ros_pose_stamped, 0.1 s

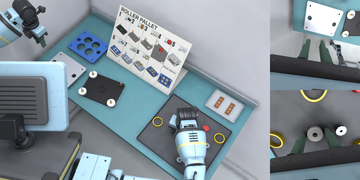R 389 -538 18, 1 2 -100, -29 -96 -2, 53. L 622 158 252, 1 0 -100, -45 -90 -1, 27. Base. Camera -94 -442 1231, 48 11 -87, 19 -98 -2
right_pose: {position: {x: 0.3893, y: -0.5379, z: 0.0177}, orientation: {x: -0.989, y: 0.149, z: -0.004, w: 0.008}}
right_gripper: {position: 0.0529}
left_pose: {position: {x: 0.6223, y: 0.1585, z: 0.2516}, orientation: {x: -0.974, y: 0.229, z: -0.003, w: 0.002}}
left_gripper: {position: 0.0265}
base: {forward: 0.0000, left: 0.0000, turn_left: 0.000}

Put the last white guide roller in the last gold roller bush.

right_pose: {position: {x: 0.3897, y: -0.5388, z: 0.0177}, orientation: {x: -0.989, y: 0.149, z: -0.004, w: 0.008}}
right_gripper: {position: 0.0128}
left_pose: {position: {x: 0.6222, y: 0.1586, z: 0.2516}, orientation: {x: -0.974, y: 0.229, z: -0.003, w: 0.002}}
base: {forward: 0.0001, left: 0.0000, turn_left: 0.000}
